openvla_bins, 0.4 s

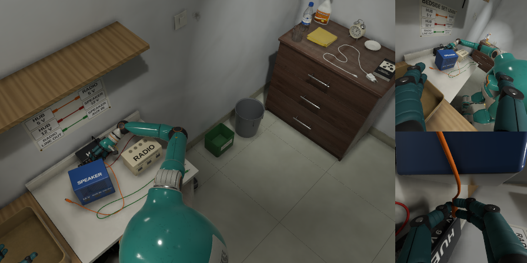R -536 152 1717, -67 74 -4, -30 -32 -90, 1, tips 0 -22 146, 12 -5 137, -12 -4 137. L -605 408 1127, 35 -52 78, 91 -1 -41, 126, tips 0 75 145, 12 -74 147, -12 -74 147. Base. Camera 1553, 0 -61 -80

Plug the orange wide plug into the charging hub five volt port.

122 142 142 119 122 139 1 128 128 128 128 128 128 128 128 128 128 128 128 128 128 128 255 128 128 128 128 128 128 128 128 128 128 128 128
